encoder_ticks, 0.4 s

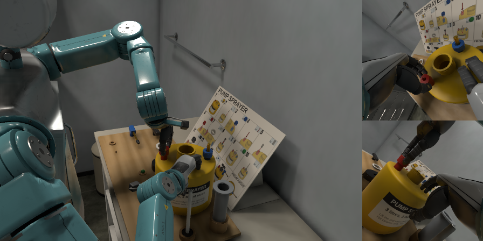R joints 34 42 -59 128 2 -43 46, 448 -41 151, 44 34 -83, 65 52 55, 70, tips 15 4 124, 24 90 125, 6 90 125. L joints 110 6 -108 109 85 -105 159, 408 62 203, 0 0 -100, -51 -86 0, 26, tips 15 -26 124, 24 -66 125, 6 -67 126. Torso joints 326. Base. Camera 143 -644 696, 36 81 -47, 92 -39 5
2438,2524,1380,3507,2070,1555,2571,70,15,4,124,24,90,125,6,90,125,3303,2113,816,3283,3017,856,3859,26,15,-26,124,24,-66,125,6,-67,126,326,0,0,2048

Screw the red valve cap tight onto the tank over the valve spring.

2443,2521,1371,3493,2085,1549,2567,55,15,5,124,24,90,125,6,77,125,3338,2196,783,3442,2835,981,3614,8,17,-47,118,23,-58,123,6,-57,121,327,0,0,2048
